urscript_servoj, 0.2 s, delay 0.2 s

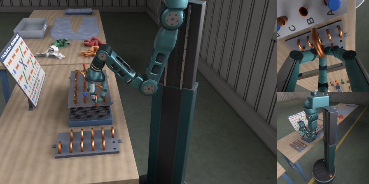R joints 64 8 127 -15 -107 -142, 235 -299 186, 20 13 -97, 27 94 18, 7, tips 0 -10 152, 11 6 152, -11 6 152. Torso joints 821. Base. Camera 1291 360 869, -82 -34 -46, -40 92 3
servoj([1.1163, 0.1391, 2.2182, -0.2562, -1.8697, -2.4740])
rq_move(243)
set_thumb([0.000, -0.010, 0.152])
set_index([0.011, 0.006, 0.152])
set_middle([-0.011, 0.006, 0.152])
set_torso([0.821])
set_base([0.000, 0.000, 0.0000])

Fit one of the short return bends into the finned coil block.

servoj([1.3358, 0.3402, 2.0977, -0.1538, -1.9172, -2.6482])
rq_move(255)
set_thumb([0.000, -0.003, 0.149])
set_index([0.001, 0.001, 0.147])
set_middle([-0.002, 0.001, 0.147])
set_base([0.000, 0.000, 0.0002])
